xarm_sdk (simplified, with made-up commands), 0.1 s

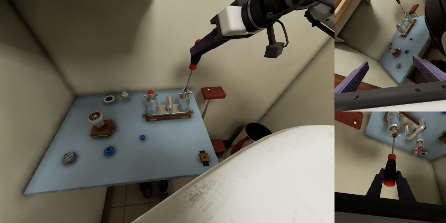R 462 -347 321, 75 8 -66, -1 99 11, 33. L 205 315 331, 70 -60 -38, -68 -42 -60, 128. Base. Head -30 48. Camera 138 -39 499, 58 -33 -74, -50 -87 0
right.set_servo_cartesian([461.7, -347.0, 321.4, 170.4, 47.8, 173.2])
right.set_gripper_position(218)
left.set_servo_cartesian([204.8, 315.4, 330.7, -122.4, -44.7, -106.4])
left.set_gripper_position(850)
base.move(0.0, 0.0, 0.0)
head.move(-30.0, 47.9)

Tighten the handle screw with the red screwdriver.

right.set_servo_cartesian([461.7, -346.9, 316.5, 170.5, 47.8, 173.3])
right.set_gripper_position(186)
left.set_servo_cartesian([205.0, 315.3, 330.6, -122.4, -44.7, -106.4])
base.move(0.2, 0.0, 0.0)
